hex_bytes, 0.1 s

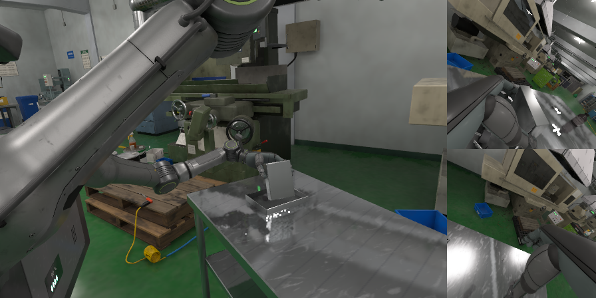R 242 -117 558, 0 100 0, 97 0 25, 114, tips 18 -13 147, 25 124 148, 5 125 149, -15 125 145, -33 123 122. L 181 404 1010, 27 30 -92, -96 -1 -28, 95, tips 17 -1 149, 25 -113 150, 5 -114 149, -15 -111 145, -33 -112 128. Camera 1310, -2 28 96, 100 7 0

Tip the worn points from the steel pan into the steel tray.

8008008008008008000008008008008008008008008008008008008008008008007FE8087FF8038537F04DD800800800800800800800800800800800800800800800
